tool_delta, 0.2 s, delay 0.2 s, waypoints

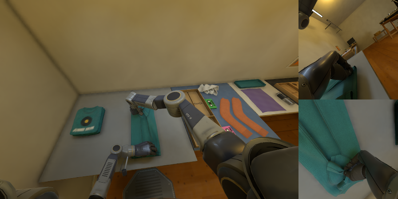R -70 703 477, 51 70 50, -67 69 -27, 0, tips 15 36 125, 20 49 125, 2 47 125, -12 46 121, -28 50 109. L 34 710 156, 65 75 8, -75 66 -10, 0, tips 13 -43 123, 21 -46 124, 4 -52 126, -12 -47 122, -28 -49 109. Base. Camera 740, 0 76 65, 100 0 0

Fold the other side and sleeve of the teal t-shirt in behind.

R501499501500500500501t505535483i498482492m502492496r500500500l500500500 L500500500498500500500t506471485i497516491m501511494r500499500l500499500 B501500500
